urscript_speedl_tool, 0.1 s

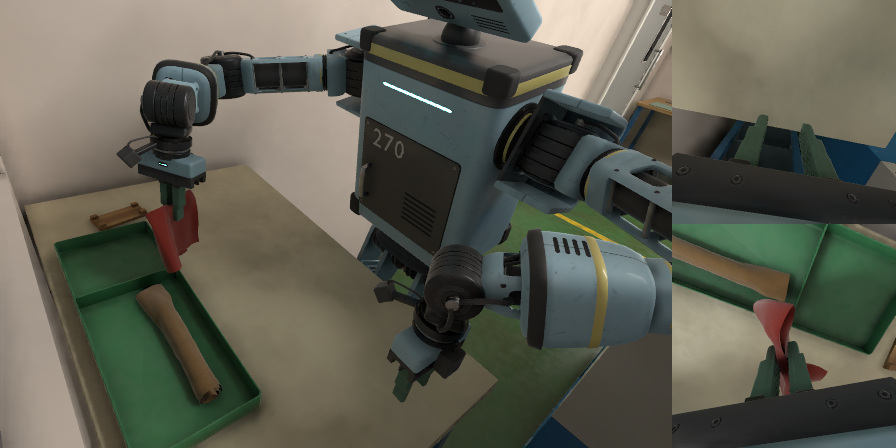R -254 445 638, -3 99 -10, -95 1 30, 11. L 190 503 349, -1 100 0, 78 1 62, 38. Base. Camera 1465, 8 55 83, 99 -15 0

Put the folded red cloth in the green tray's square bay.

speedl(in_tool([0.119, 0.159, 0.036, -0.18, 0.09, 1.19]), a=5) # right
rq_move(240) # right
speedl(in_tool([0.000, 0.000, 0.000, 0.00, 0.00, 0.00]), a=5) # left
rq_move(167) # left
set_base([0.000, 0.000, 0.00])
